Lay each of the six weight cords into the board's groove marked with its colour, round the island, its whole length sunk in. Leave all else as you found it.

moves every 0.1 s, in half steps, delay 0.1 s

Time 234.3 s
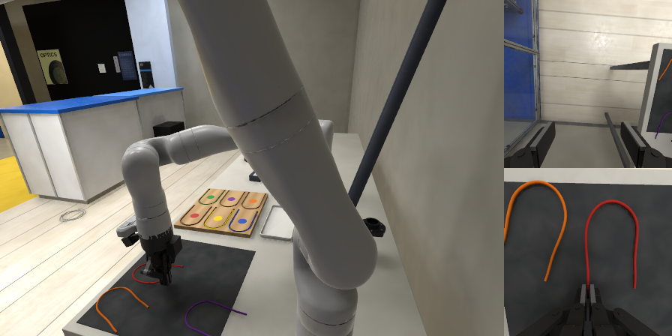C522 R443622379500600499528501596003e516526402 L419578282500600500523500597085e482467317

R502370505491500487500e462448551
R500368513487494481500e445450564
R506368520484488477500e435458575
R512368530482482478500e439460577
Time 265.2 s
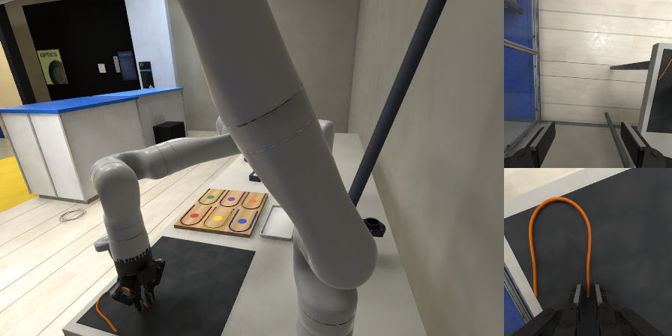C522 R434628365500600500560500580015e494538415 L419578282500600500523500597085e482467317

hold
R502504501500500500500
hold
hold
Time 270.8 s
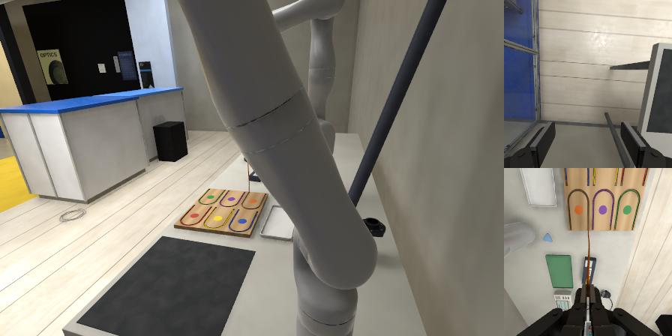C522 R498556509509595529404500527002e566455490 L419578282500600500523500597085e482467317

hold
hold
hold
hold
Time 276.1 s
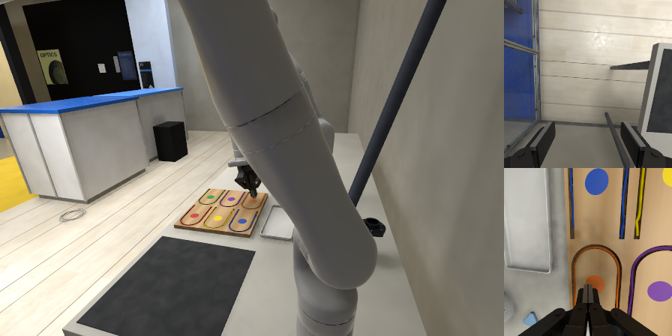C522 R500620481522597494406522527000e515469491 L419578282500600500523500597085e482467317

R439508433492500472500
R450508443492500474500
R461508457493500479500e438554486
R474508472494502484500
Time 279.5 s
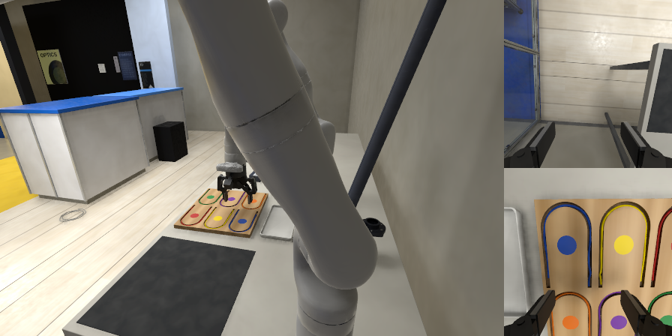C522 R486618465500600500404500528085e519467475 L419578282500600500523500597085e482467317

hold
R500488504
R497472510
R492446516
R489424523
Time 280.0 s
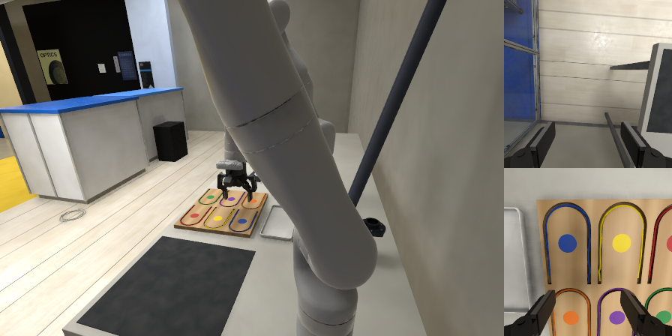C522 R486615466500600500404500528085e522466477 L419578282500600500523500597085e482467317

R485404531
R486394533
R484388534
R485390535
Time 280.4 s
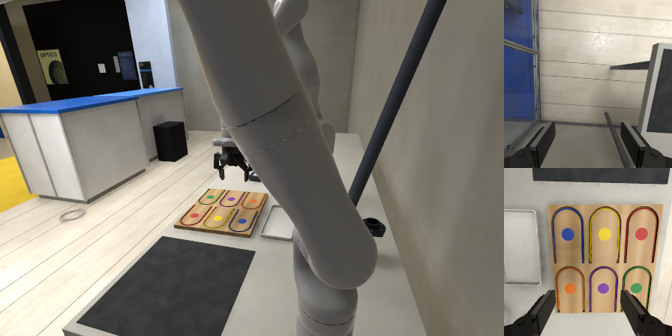C522 R483595472499600499404499528085e538459484 L419578282500600500523500597085e482467317

R486400533
R489414528
R492440521
R494464513
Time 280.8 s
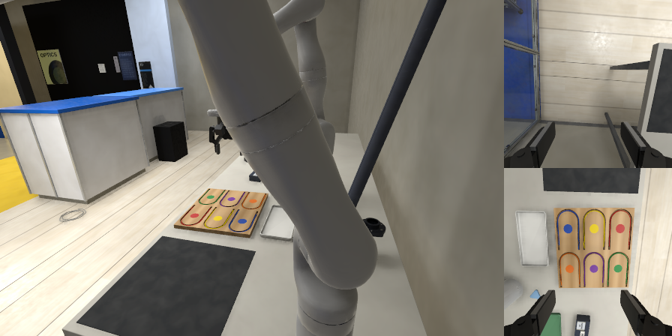C522 R481573478499600499404499528085e550456488 L419578282500600500523500597085e482467317

R497486505
hold
hold
hold
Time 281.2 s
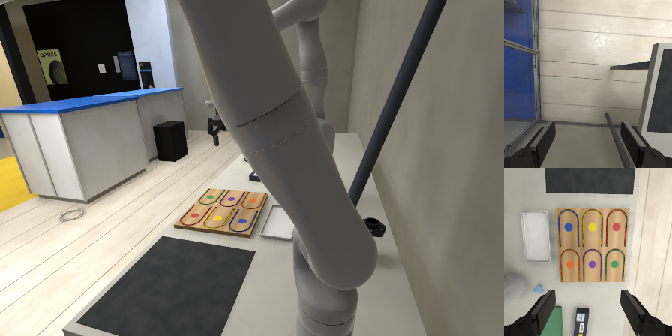C522 R480568480500600500404500528085e552456488 L419578282500600500523500597085e482467317

hold
hold
hold
hold
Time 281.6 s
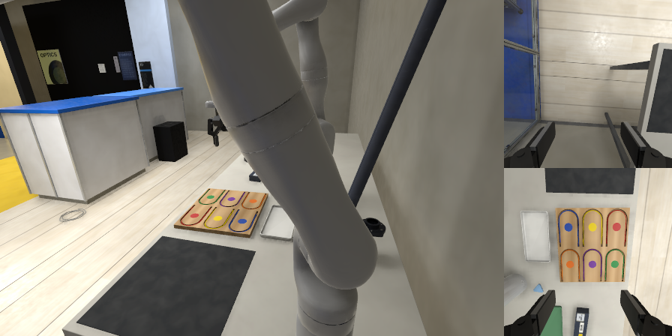C522 R480568480500600500404500528085e551456488 L419578282500600500523500597085e482467317

hold
hold
hold
hold
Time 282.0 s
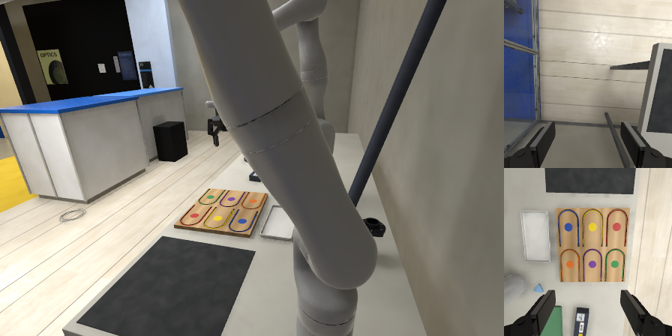C522 R480569480500600500404500528085e551456488 L419578282500600500523500597085e482467317

done
